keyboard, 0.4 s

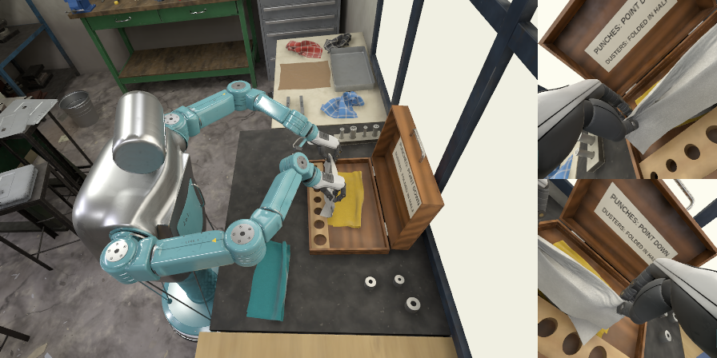R 116 875 622, 11 99 0, 99 -11 -6, 0, tips 12 37 123, 21 45 124, 4 47 125. L 128 906 821, 11 99 0, -99 11 5, 0, tips 18 -43 122, 21 -60 126, 2 -56 125. Base. Camera 1005, -9 77 63, 99 12 0

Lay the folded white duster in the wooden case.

R> d15 r14 L> d11 r4 s1
